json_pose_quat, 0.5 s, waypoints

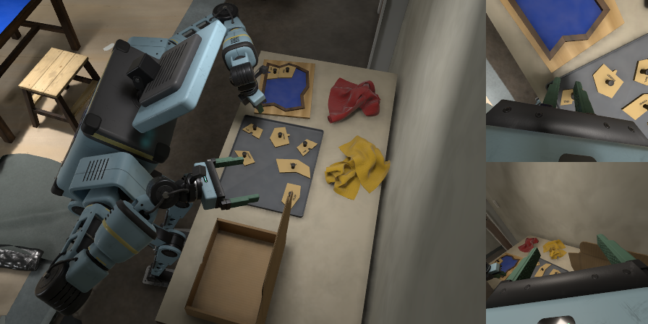R 456 -272 1210, 89 40 -21, 42 -91 4, 110. L 427 259 884, 21 19 -96, 67 -75 0, 27. Base. Camera 559 -896 2180, -10 57 -82, 99 12 -3
{"right": {"position": [0.456, -0.272, 1.210], "rotation": [0.119, -0.757, -0.182, -0.615], "gripper": 0.110}, "left": {"position": [0.427, 0.259, 0.884], "rotation": [0.052, -0.925, -0.353, -0.133], "gripper": 0.027}, "base": [0.000, 0.000, 0.000]}

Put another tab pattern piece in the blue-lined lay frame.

{"left": {"position": [0.411, 0.203, 0.860], "rotation": [0.038, -0.953, -0.268, -0.134]}}
